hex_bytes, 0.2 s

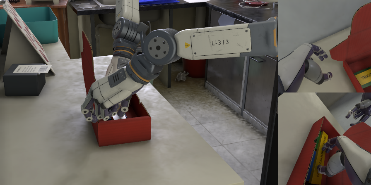R -63 487 1040, -26 96 -6, 8 -4 -100, 46, tips 14 16 124, 24 77 125, 6 78 125, -10 40 66, -22 39 59. L -74 403 825, -10 93 36, 97 0 25, 46, tips 14 -17 124, 24 -77 125, 6 -78 125, -10 -40 66, -21 -39 59. Base. Camera 1311, 0 39 92, 100 0 0

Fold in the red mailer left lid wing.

80080080080080080088A8008008008008008008008008008008008008008008008B68A1850800800800878800800800800800800800800800800800800800800800800800800
